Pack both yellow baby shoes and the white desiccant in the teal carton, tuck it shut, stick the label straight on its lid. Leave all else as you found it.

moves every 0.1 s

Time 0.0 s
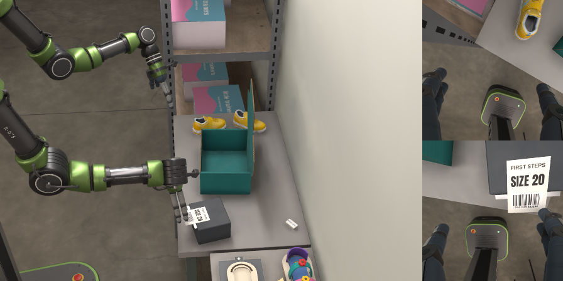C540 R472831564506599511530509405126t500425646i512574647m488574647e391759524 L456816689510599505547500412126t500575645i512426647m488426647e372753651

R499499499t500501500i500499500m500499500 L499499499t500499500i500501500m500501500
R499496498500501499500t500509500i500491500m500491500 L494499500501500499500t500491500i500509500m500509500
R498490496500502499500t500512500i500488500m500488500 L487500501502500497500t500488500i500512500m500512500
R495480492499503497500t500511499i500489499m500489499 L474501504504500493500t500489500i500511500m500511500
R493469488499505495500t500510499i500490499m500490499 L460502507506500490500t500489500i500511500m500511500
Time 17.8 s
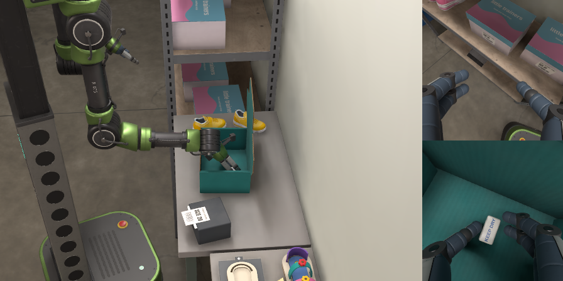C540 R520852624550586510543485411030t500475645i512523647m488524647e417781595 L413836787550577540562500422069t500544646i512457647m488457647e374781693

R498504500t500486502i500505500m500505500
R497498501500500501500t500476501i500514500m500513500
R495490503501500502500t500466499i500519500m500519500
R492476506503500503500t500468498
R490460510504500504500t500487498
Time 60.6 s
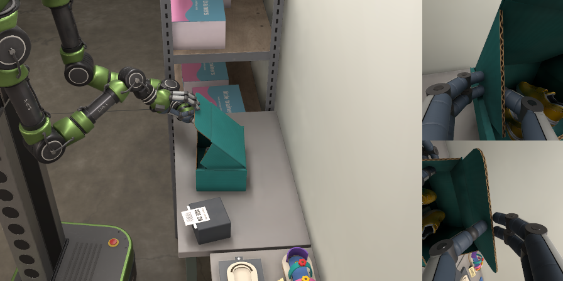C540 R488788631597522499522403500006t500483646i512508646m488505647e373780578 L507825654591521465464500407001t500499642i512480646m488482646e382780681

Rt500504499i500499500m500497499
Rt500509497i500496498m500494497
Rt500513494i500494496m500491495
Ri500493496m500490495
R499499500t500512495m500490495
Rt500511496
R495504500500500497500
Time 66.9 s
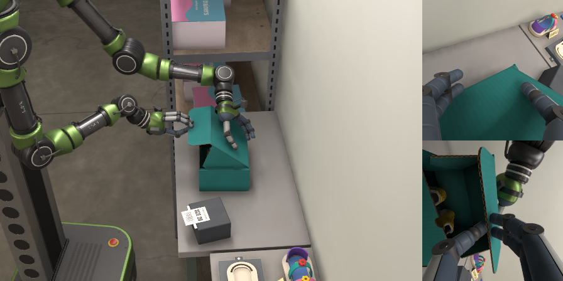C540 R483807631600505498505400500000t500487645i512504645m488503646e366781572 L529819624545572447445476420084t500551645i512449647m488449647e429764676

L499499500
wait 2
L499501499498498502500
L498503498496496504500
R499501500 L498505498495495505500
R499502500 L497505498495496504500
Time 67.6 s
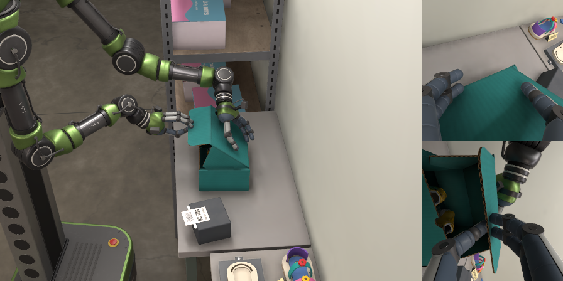C540 R483807631600505498505400500000t500487645i512504645m488503646e366781572 L529820624544572446449471419084t500551645i512449647m488449647e429764676

R500504500 L498503499496497503500
R501506500
R502509500 L499500500
R503512499t500508496m500492497
R505514499t500503499i500499500m500497499
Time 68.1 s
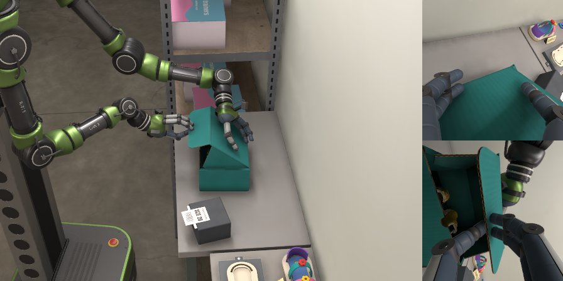C540 R483810631600505498505400500000t500487645i512504645m488503645e366781572 L528821623544571445452467419084t500551645i512449647m488449647e429764676

R506517500t500499500i500501500m500501500
R506522500500500503500t500499500i500502500m500502500 L497501499501501499500
R505526500500500507500t500498499i500504500m500503500 L496502499502502497500
R505527499500500511500t500498499i500505500m500504500 L495503499504503497500
R506526499500500515500t500493499i500514501m500514501 L496503499504503497500
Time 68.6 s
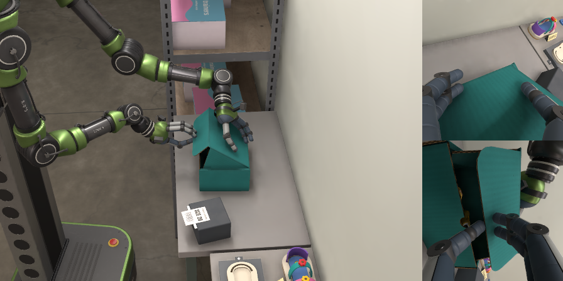C540 R485820631599513498513401500012t500481645i512510645m488510646e369780575 L528821623545571446449471419085t500551645i512449647m488449647e428765676

R507520499500500518500t500493499i500515501m500515500 L496502499504503498500
R508514499500500520500t500495500i500514501m500514500
R508506499501500522500t500501501i500510501m500509500 L497501500502501500500m500501499
R508502500501500523500t500503501m500502501 L497501500
R508498500500500523500t500503500i500503501m500497501 L497501499501501500500
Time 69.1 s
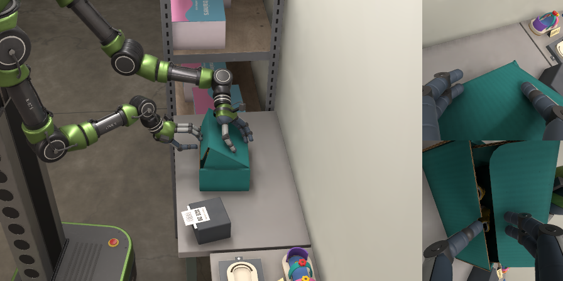C540 R488826631591542499542409499030t500478646i512525646m488525646e375780579 L527822623545572448446475420084t500551645i512449647m488450646e428765675

R507497500500500522500i500501501m500495501 L497501499
R506496500500500522500i500500501m500495500 L497501499501501500500
R505495500500500521500i500499501 Lt500501500m500501501
R503496500500500515500i500499501
Ri500499501
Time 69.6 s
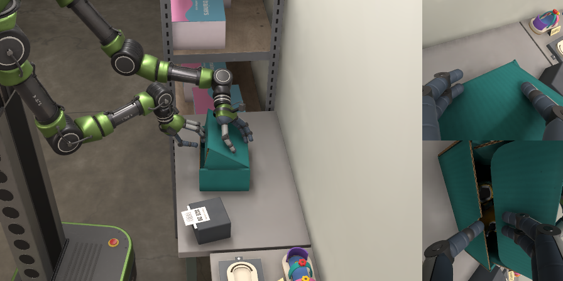C540 R490825631575566499566425499025t500479645i512522646m488520647e386777585 L527822623545573448445476420084t500551645i512449647m488450646e428765675

L498501499500500500500m500500501
hold
Ri500501501 Lt500501500
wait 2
R500500499 L497501499501501500500
R499500499m500501500 L497502499502502499500
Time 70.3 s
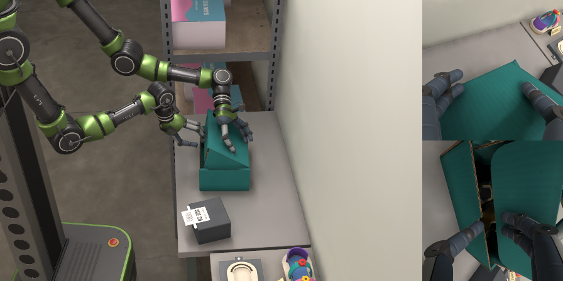C540 R490825631575567499567425499024t500479645i512520647m488519647e387777585 L527822623545572448445477420084t500551645i512449647m488450647e428765675

R498500499 L496503499504503498500
R496499499 L495504498506503498500
R494499499 L494505498508504497500t500501501
R492498499i500501501m500501500 L494505498509504497500
R489498499t500503499i500498500m500498500 L495505498510504497500m500500499
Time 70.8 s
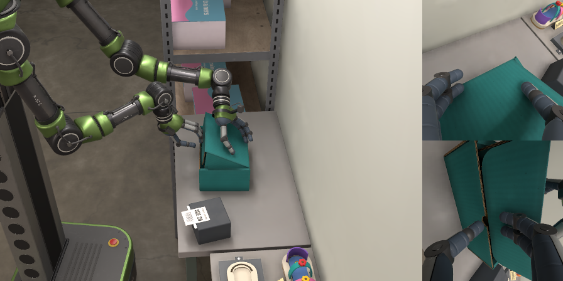C540 R488825631574567499567426499022t500479645i512518646m488519646e385777584 L527823623546575452442485420085t500551646i512449647m488450647e427766674

R486497498t500507498i500496499m500496499 L495506498510504497500
R482499494501499499500t500501501i500501500m500501501 L496505498510504496500t500501500
R480500487501497498500t500498501m500502501 L496504498510503496500
R481503475502495495500t500497501 L495504498510502496500t500501499
R483506461504492492500m500501500 L495504498511502496500t500500499
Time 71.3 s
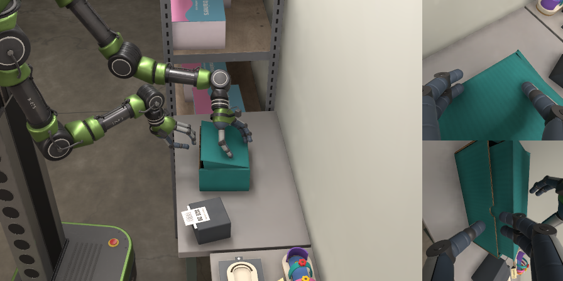C540 R481825627576565502565424500021t500480645i512518646m488519647e377779579 L526824623548578460438498422086t500553646i512449647m488450646e425767673

R484509449505490490500 L495504498510501497500
R484510440505489489500 L496504498509501497500
R483510437505490489500 L497504499508500498500
R482510436505491489500 L497504499507500498500
R481508437504492490500 L497504499506500498500
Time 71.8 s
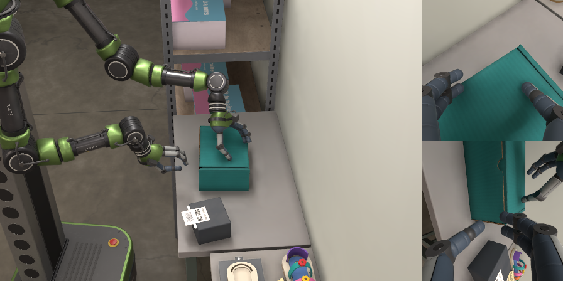C540 R474829602583552519553415503022t500480645i512518647m488519647e354780568 L525826622551581470437510423085t500552645i512449647m488450646e423767671

R480507437503493491500 L498504500505500498500
R480506437501495492500
R482506437500497492500
R486507437498498492500
R491508438497498492500 Lt500500501
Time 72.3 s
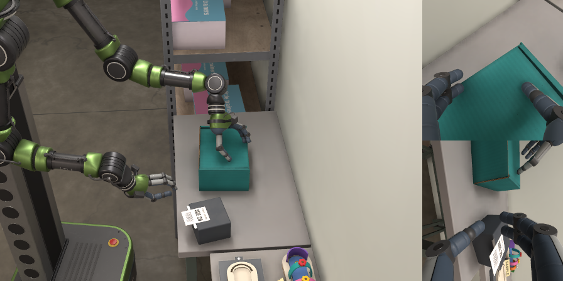C540 R466832575587541527541409504022t500480645i512518647m488519647e341778575 L525826622552581472438514423085t500552645i512449647m488450646e423768670

R498509442496499491500
R504510449497500490500
R510510459498500490500
R513510468500501491500 Lt500499500
R513508478501501493500
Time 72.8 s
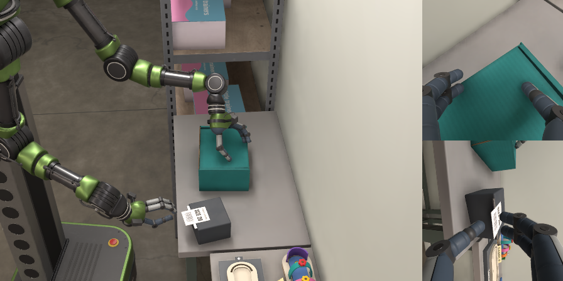C540 R468836554592529527528404508022t500480645i512518647m488519647e349779579 L524826622552581472438513423085t500552646i512449647m488450646e423768670

R511506485501501495500
hold
hold
hold
hold
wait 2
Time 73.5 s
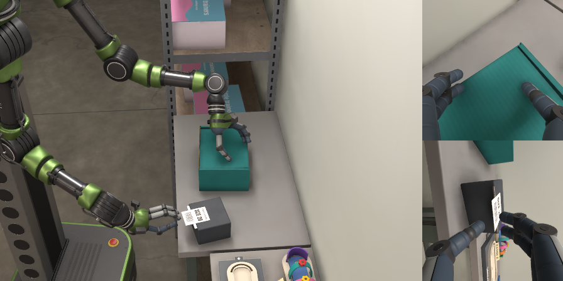C540 R471838550593524527523403507022t500480645i512518647m488519647e353780578 L524826622552581472438514423085t500552645i512449647m488450646e423768670

R500499502
hold
hold
hold
R504501503 L499496501
R509502505 L499489501t500495500i500504500m500505500
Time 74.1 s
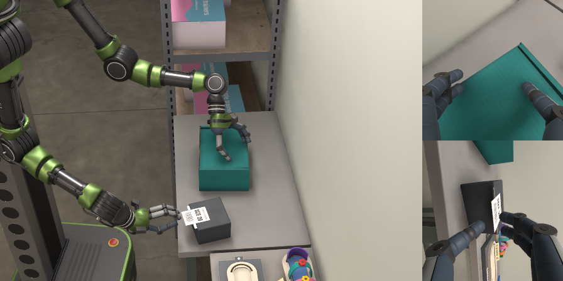C540 R472838550593524527524403507022t500480645i512518647m488519647e353780578 L524826622552581472438514423085t500552646i512449647m488450646e423768670

R514502507500501500500 L500483502502499501500t500488500i500512500m500513500
R515501506t500504500i500496500m500496500 L501480504501497502500t500488500i500512500m500513500
R513500505t500505500i500495500m500495500 L502479508501494505500t500488500i500512500m500512500
R509500504t500505500i500495500m500495500 L504478511502491507500t500488500i500512500m500512500
R505499502t500505500i500495500m500495500 L506480512503488510500t500488500i500512500m500512500
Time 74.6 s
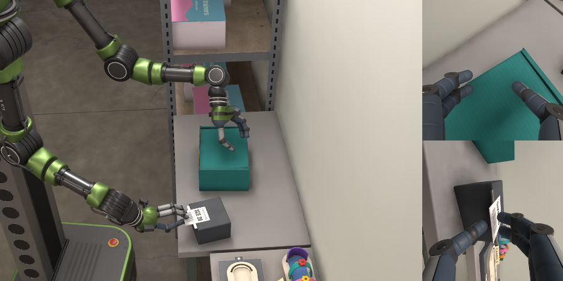C540 R478838552593525526524403506013t500484645i512514647m488515647e356780575 L525818625549584477442512420053t500535646i512465647m488466646e424767670

Rt500505500i500495500m500495500 L506485512503486511500t500488500i500512500m500512500
Rt500505500i500495500m500495500 L505491510503485513500t500487500i500512500m500512500
Rt500505500i500495500m500495500 L504495508503484513500t500498500i500501500m500501500
R499500501t500505500i500495500m500495500 L502497506504484513500t500495498i500504499m500503499
Rt500505500i500495500m500495500 L501497504504485512500t500496500i500504500m500503500
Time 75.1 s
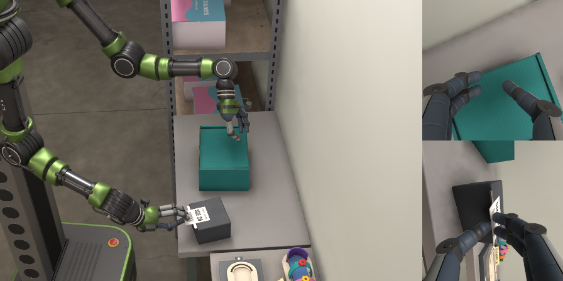C540 R478838552593525526524403506000t500491646i512508647m488508647e356780575 L528815629536593492460507409028t500522645i512476647m488477646e430763669

Rt500503499i500497499m500498499 L500497502503487511500i500505500
Rt500505497i500495497m500495497 L500498502503489509500i500505500m500504500
Rt500508495i500493496m500494496 L500498501502492507500t500498499i500502499m500502499
Rm500494497 L499499501502495505500t500494498i500505499m500504499
Ri500493497m500493497 L499499501t500501500i500501500m500501500
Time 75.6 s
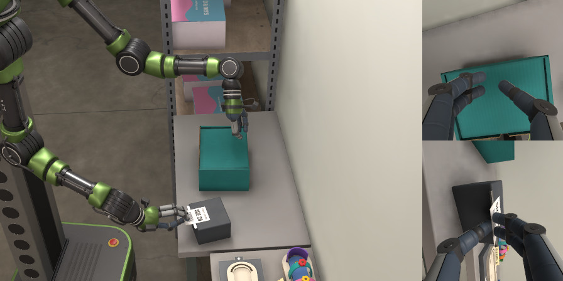C540 R479838553593524526524403506000t500493645i512507646m488507646e356780575 L528814630524597500473507404018t500517645i512482646m488482646e435759667

Rm500493498 Lt500502501m500500501
L499499501500499500500
Rt500507497
hold
R499498500
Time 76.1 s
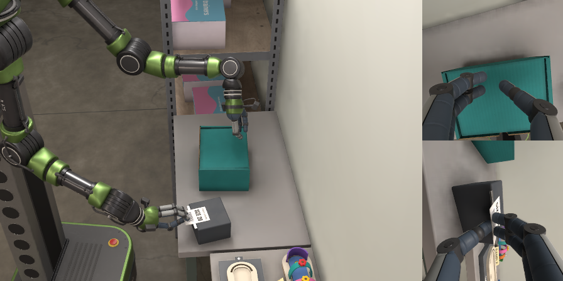C540 R478838553593524526524403506000t500493645i512507646m488507647e356780575 L528814630523597501475507404018t500518646i512483646m488483647e435759666

R499492500
R499485501
R499480502501500500500
R499478504 L498499500
R501478507t500505498i500495498m500496498
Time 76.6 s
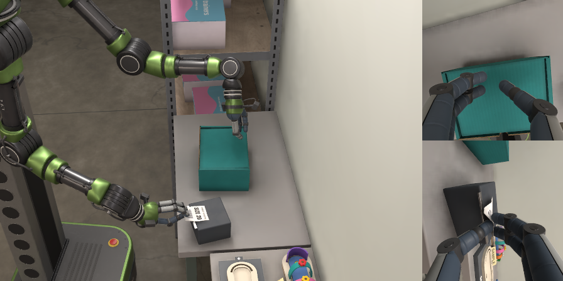C540 R478833553593525526524403506000t500494644i512506646m488506646e355780575 L528814630523597501475507404018t500518646i512483646m488483647e435759666

R503479511500500499500t500504499m500497499
R505478518500501499500
R507476525500501498500
R509472535500501498500i500496498
R511471543500501498500
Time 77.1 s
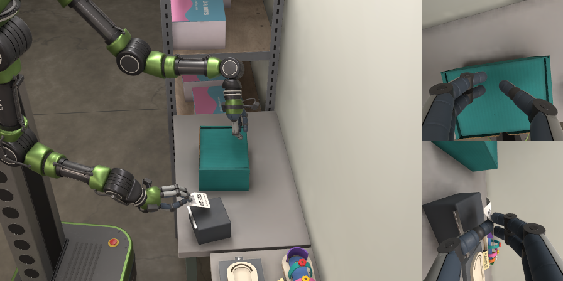C540 R481823562594523525523403505000t500493645i512506646m488506647e351780575 L528814630523597501475507404018t500518646i512483646m488483647e435759666

R513472552500502499500
R514475558500502500500
R515480563500503501500
R516486565500503502500
R516491566500504503500
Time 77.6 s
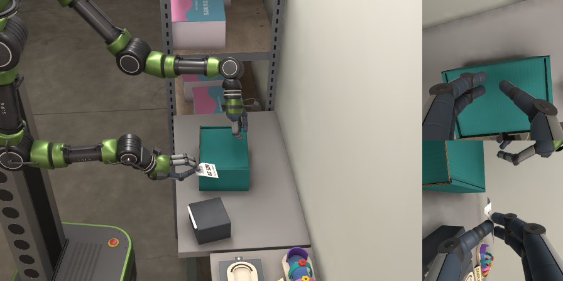C540 R488813586595524521524403505000t500493645i512507646m488506647e353780570 L528814630523597501475507404018t500518646i512483646m488483647e435759666

R516494566500504505500
R516496565499505507500
R516496563497505508500
R516497556496505508500m500496498
R516498549496506507500
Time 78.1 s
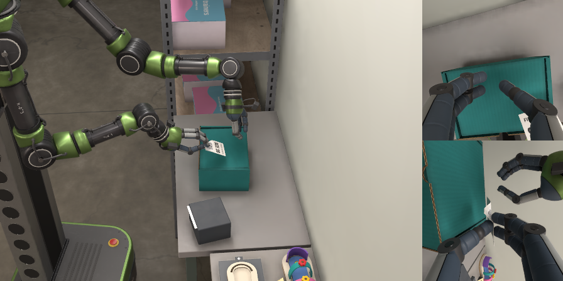C540 R496812614593534513533406506000t500493645i512507646m488506647e371780573 L528814630523597501475507404018t500518646i512483646m488483647e435759666

R516500539498506505500
R516501532499506503500
R518503526501507500500
R518503522502507498500t500503499i500496499m500497499
R516503517502506497500t500501500i500499500m500499500
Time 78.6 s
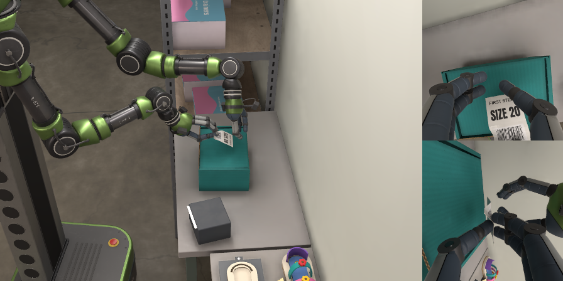C540 R504813628593537502537407503000t500493645i512507646m488506646e385778583 L528814630523597501475507404018t500518646i512483646m488483647e435759666

R513503512502505497500t500499500i500501500m500501500
Rt500498500i500502500m500502500
R503501502t500496500i500504500m500504500
R500499500t500495500i500505500m500505500
Rt500493500i500505500m500506500
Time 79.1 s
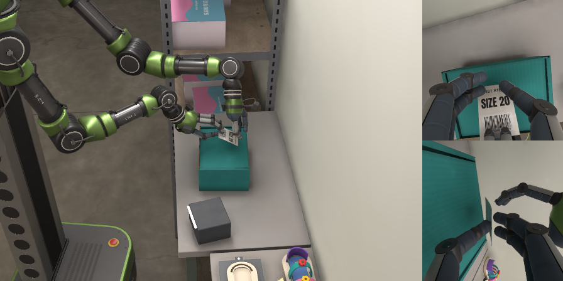C540 R508814631594535499535406500004t500489645i512511647m488510647e388776586 L528814630523597501475507404018t500518646i512483646m488483647e435759666

Rt500493500
Rt500494500m500503500
Ri500501500
R499499499i500501500
R499499498
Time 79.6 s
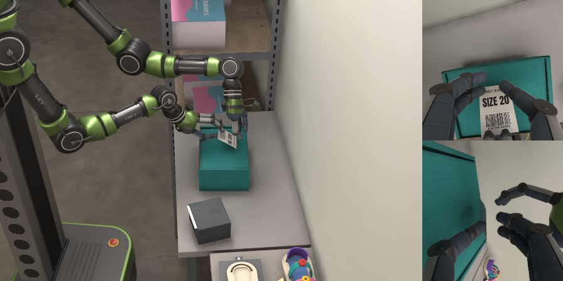C540 R508814631594535499535406500015t500482645i512514647m488514647e388776586 L528814630523597501475507404018t500518646i512483646m488483647e435759666

Rt500500501
Rt500501501
hold
Rt500502500
Rt500502500
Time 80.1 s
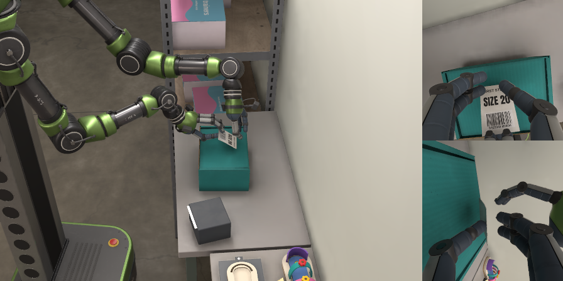C540 R508814631594535499535406500015t500483646i512514647m488514647e388776586 L528814630523597501475507404018t500518646i512483646m488483647e435759666

R499501500499500501500 L499501500
R499504500496499504500t500502500 L498504500
R498508500494498507500 L497507500
R496513500494498510500t500501499 L497509500
R494516500496499510500 L497509500
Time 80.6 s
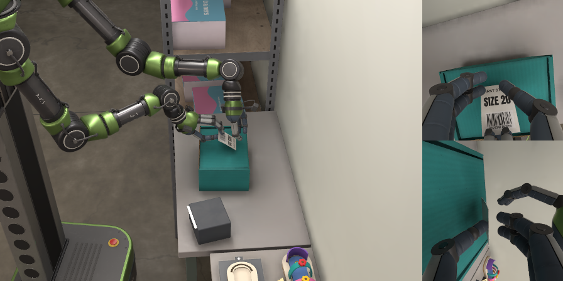C540 R508817631591541498541409506012t500485646i512514647m488514647e390775587 L527817630523597501475507404018t500518646i512483646m488483647e435759667

R493518500498500509500 L497509500
R493516500500500507500t500499500 L497507500
R493514499500500506500
R495510499500500504500
hold
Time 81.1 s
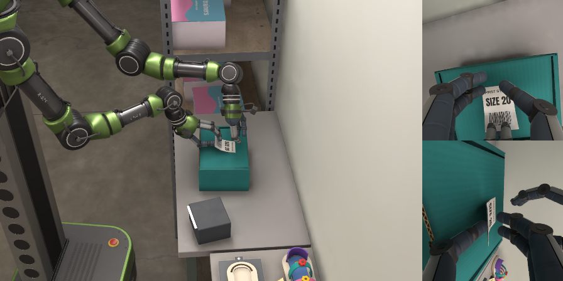C540 R505824631586551498551414507013t500485645i512514647m488514647e392775588 L527819630523597501475507404018t500518646i512483646m488483647e434760667

R498502500500500501500
hold
hold
hold
hold
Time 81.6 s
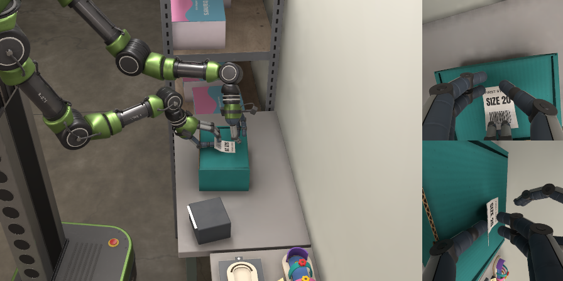C540 R505825631586552498552415507013t500485645i512514647m488514647e393775588 L527820630523597501475507404018t500518646i512483646m488483647e434760667

Rt500499501
hold
hold
hold
Rt500501500
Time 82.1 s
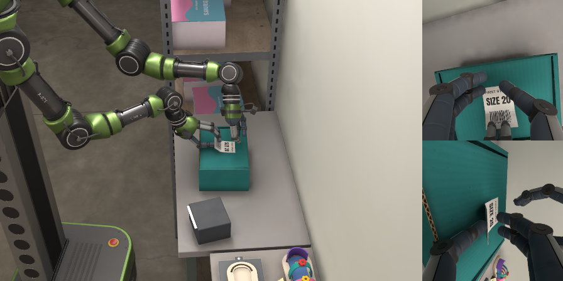C540 R505825631586552498552415507014t500483646i512514647m488514647e393775588 L527819630523597501475507404018t500518646i512483646m488483647e434760667

hold
Rt500501499 L496499500
L491500500
L486501500
L484502500
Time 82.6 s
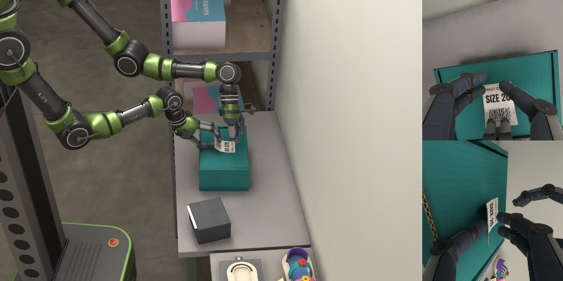C540 R505825631586552498552415507013t500485645i512514647m488514647e393775588 L525820630523597501475507404018t500518646i512483646m488483647e432761667

L485504500
L488508500
R499499500 L492511500
L495513500
L497513500
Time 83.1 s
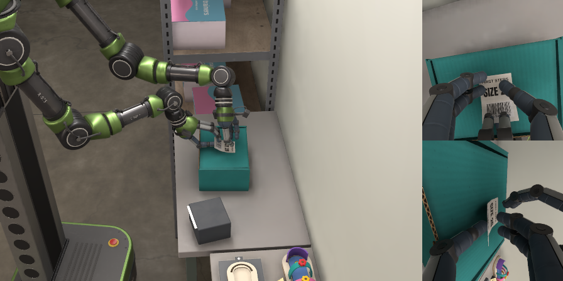C540 R505824631586552498552415507013t500485645i512514647m488514647e393775588 L520824630523597501475507404018t500518646i512483646m488483647e428764668

L499512499
L499510499
L500508500
L499505500
Rt500500501
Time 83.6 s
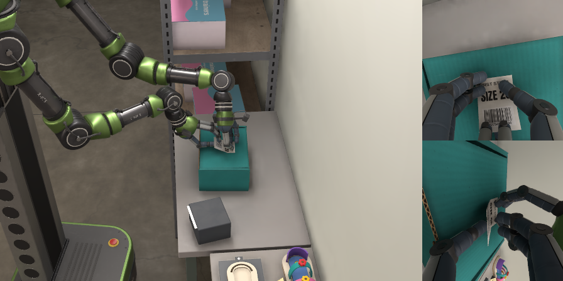C540 R505824631586551498551415507013t500484645i512514647m488514647e393775588 L520827630523597501474507404017t500517645i512483646m488483647e428764667

R499499500
R498499500 Lm500501500
R497499500 L499504501
R497499500
R496499500t500501499
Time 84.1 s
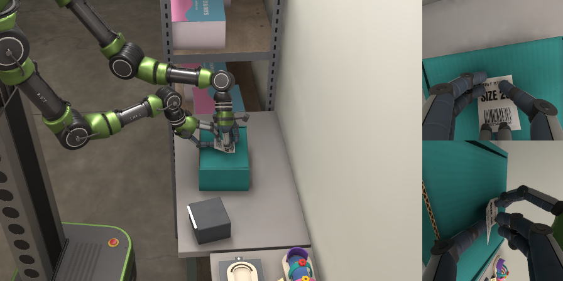C540 R505824631586551498551415507014t500484647i512514647m488514647e392775588 L520827630523597501474507404017t500517645i512483646m488483647e429764667

R496499500 Lt500502501
hold
R496499500t500502498
R496499500
Rt500503498
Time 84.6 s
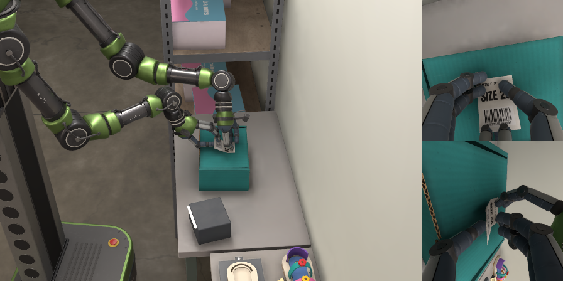C540 R504824631586551498551414507014t500483646i512514647m488514647e392775588 L520827630523597501474507404017t500518645i512483646m488483646e429764667

R495499500 Lm500501500
hold
hold
Rt500503498
Rt500504498 Lt500503501
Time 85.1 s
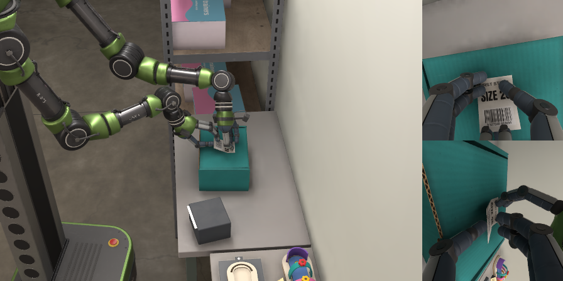C540 R504824631586551498551414507013t500484645i512514647m488514647e392775588 L520827630523597501474507404017t500518645i512483646m488483646e428764668

hold
Rt500502500
Rt500499501
Rt500498501 Lt500503502
hold
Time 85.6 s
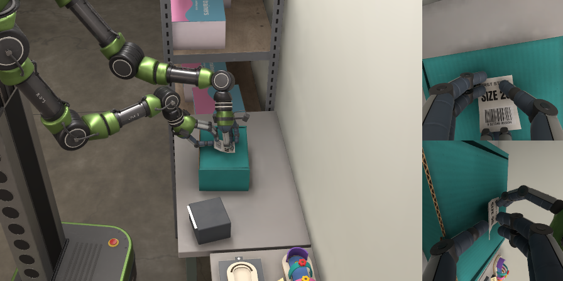C540 R503824631586551498551415507012t500485645i512514647m488514647e391775588 L520827630523597501474507404017t500518645i512483646m488483646e429764667

hold
R500500499
hold
R500500499 Lm500499500
R500500499
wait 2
Lt500504501
R495499500501500499500
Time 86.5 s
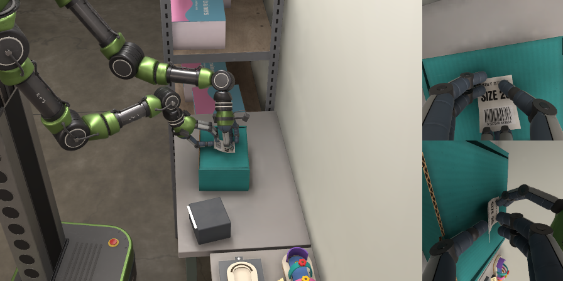C540 R503824631586551498551415507012t500485645i512514647m488514647e391775588 L520827630523597501474507404017t500517646i512483646m488483646e429764668

R490499500501500498500
R482498500501501496500
R475498500501501495500
R467499500502501493500
R463501500503501491500 Lt500504502
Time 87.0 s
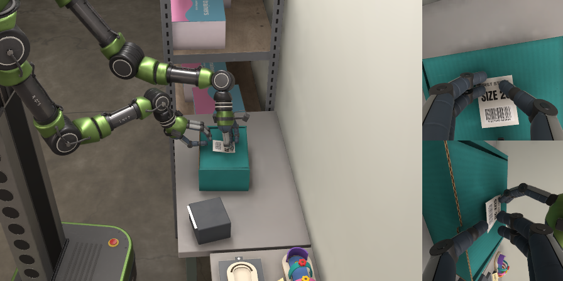C540 R495824631588547498547412505012t500485645i512514647m488514647e383778584 L520827630523597501474507404017t500518645i512483646m488483646e429764668

R464505499504501490500
R469510499504501490500
R477517500503501491500
R485524500502500492500
R494528500501500495500 Lt500505501
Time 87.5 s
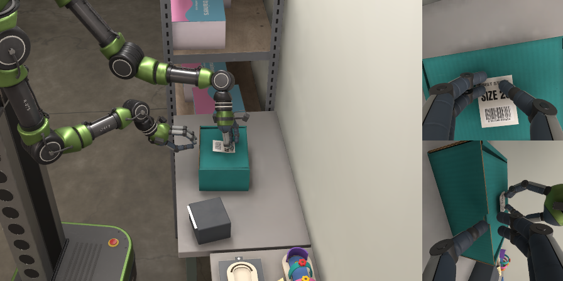C540 R483829631594534498534406500012t500485645i512514647m488514647e372780577 L520827630523597501474507404017t500517645i512483646m488483646e429764668

R501528500501500497500 L498504500
R506522500 L495503500
R507515500 L490502499t500505502
R505507500 L484502499
L479502499
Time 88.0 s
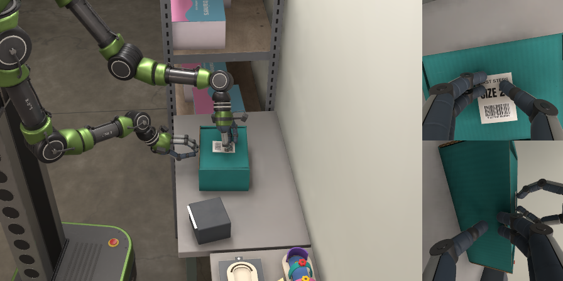C540 R485838631595531498531405499012t500485645i512514647m488514647e374780579 L519827630523597501475507404018t500519646i512483646m488483646e426765668

L477502499
L477503499
L477504500t500503501
L478504500
L479503500
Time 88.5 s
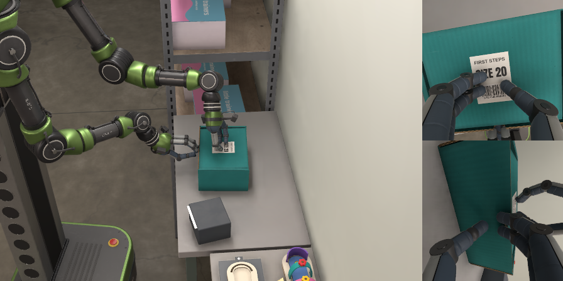C540 R485838631595531498531405499012t500485645i512514647m488514647e374780579 L511827630523597501475507403019t500520646i512483646m488483646e418770669

L481503500t500501500
hold
L492502501
hold
Lt500501500
